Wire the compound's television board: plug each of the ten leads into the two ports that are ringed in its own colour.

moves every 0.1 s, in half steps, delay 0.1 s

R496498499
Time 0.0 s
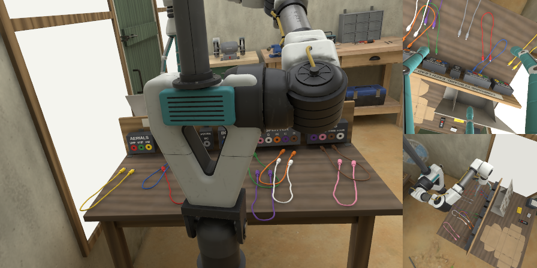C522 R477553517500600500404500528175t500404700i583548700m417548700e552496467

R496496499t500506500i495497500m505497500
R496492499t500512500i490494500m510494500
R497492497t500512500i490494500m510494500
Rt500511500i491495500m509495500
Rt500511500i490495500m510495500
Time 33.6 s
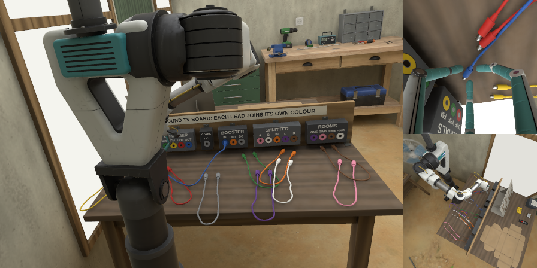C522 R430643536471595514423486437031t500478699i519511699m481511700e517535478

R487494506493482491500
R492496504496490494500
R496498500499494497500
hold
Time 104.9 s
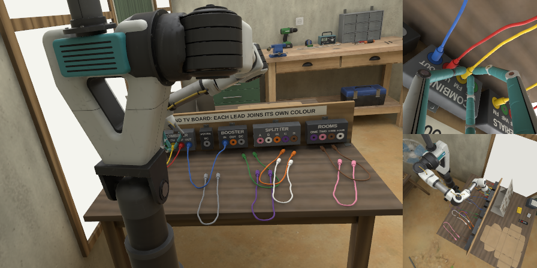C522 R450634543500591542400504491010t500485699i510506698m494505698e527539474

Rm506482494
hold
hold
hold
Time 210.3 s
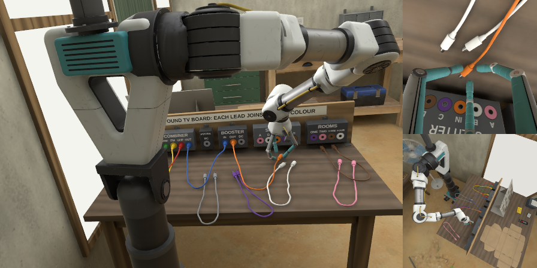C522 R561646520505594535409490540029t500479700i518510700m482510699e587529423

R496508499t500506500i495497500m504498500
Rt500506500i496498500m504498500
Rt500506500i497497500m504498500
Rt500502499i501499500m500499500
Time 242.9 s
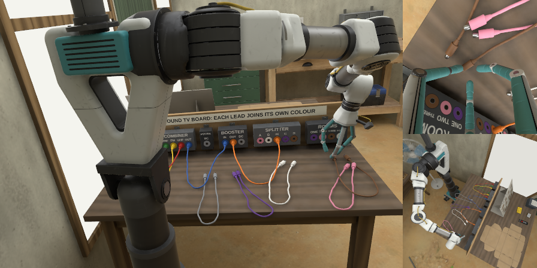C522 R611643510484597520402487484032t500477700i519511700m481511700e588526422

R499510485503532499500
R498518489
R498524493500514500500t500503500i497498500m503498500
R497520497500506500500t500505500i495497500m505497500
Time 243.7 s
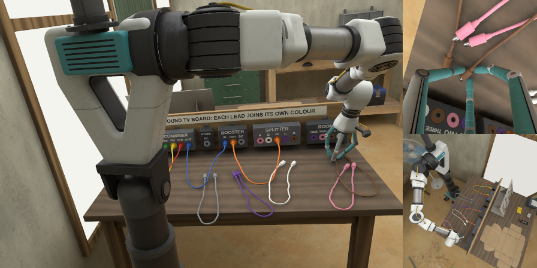C522 R612647508489597524401488503020t500483700i514508700m486508700e589526419

R494502498t500501499i499499499m502499499
Rt500508497i490493496m510494496
Rt500515495i482488492m518489492
Rt500520493i477485489m522485489
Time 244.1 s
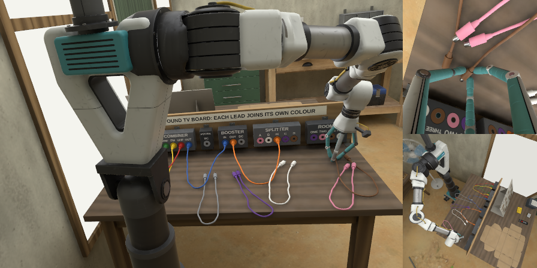C522 R612647508489597524401488504015t500485699i511508699m489507699e589526419

Rm517486491
R494498498i481486490m511486493
R494486498t500519493m510485494
R490466498i482485491
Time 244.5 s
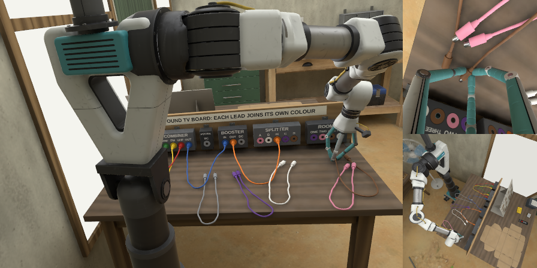C522 R612647508489597524401488503008t500486699i508506698m496506697e589526419

R474438501501496496500t500516495i486487493m506487496
R452416503503494492500t500513496i491489495m503488498
R424418515502492490500i491488495m503488497
R400434527502490488500t500516494e506462489
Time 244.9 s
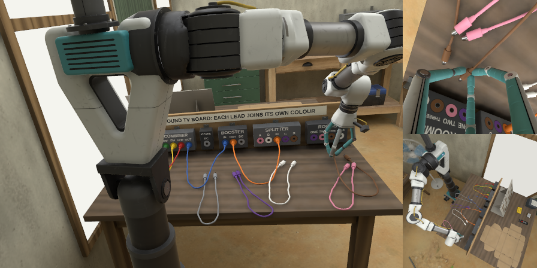C522 R610641508490597524401489502008t500485699i507506698m495505698e591522416

R383462540502488488500t500517494i492488495e497476514
R376484546502488488500e490486533
R381498545503490491500i493489496m503488497
R395502542503492492500
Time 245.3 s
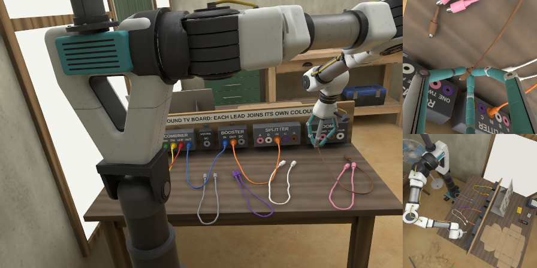C522 R592633514496597524400496496008t500485699i507505698m494505698e590516417

R418502538502494494500
R442502536501496496500
R466500534t500517494i495488496m502488497
R483498528503498499500
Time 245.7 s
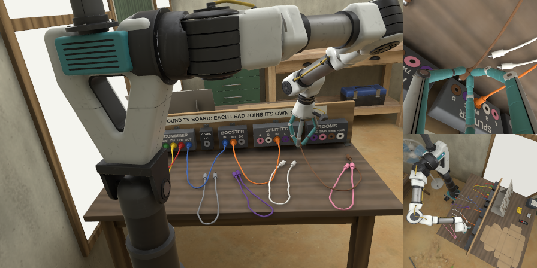C522 R581634520498597525400500493008t500485699i506505698m494505698e589517422

R493498519
hold
hold
Ri496488496m502489497
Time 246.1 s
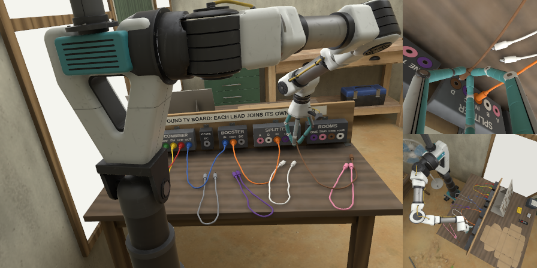C522 R579634524498597526400500492008t500485699i506505698m493505698e587518425

hold
R496496499
hold
R497494503498498499500
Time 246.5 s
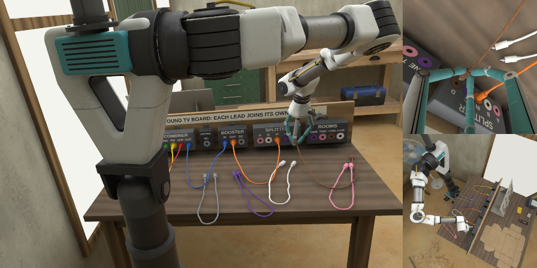C522 R579634524498596526400500492008t500485699i507505698m493505698e587518425

R497494509496498499500
R496494516
R497496518498498499500
R498496516
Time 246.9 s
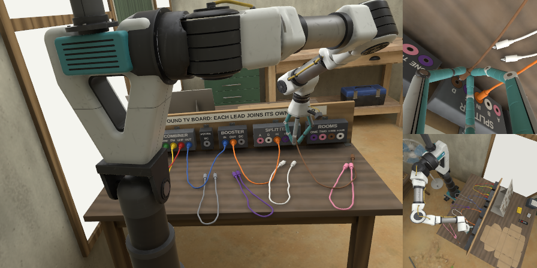C522 R579634525498597525400500491008t500485699i507505698m493505698e587518427

R501496513504500500500
R500496511511500498500
R497496508518500496500e509500482
R496496505518500496500t500518493i494487496m503488497e510504478
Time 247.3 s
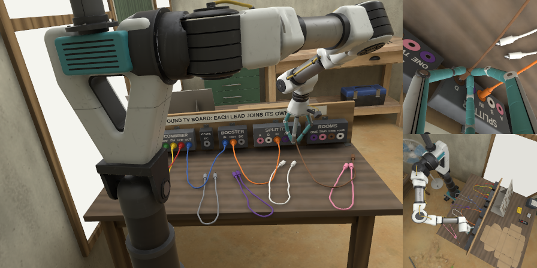C522 R579634528498597526400500491008t500485699i507505698m494505698e586518428

R496494505518500498500t500520493i492485495m505486496
Rt500522491i489484493m507484494
Ri488483493m508483494
Rt500521492
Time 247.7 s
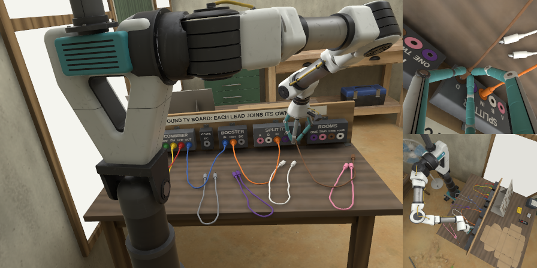C522 R579634528499594534400503491008t500485698i508505698m494505698e588519424

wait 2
R497494501t500510497i494491497m504492498
R496496499t500500499i500500501m500501500
Rt500499500i501500500m499501500
Rt500499500i501500500m498501500
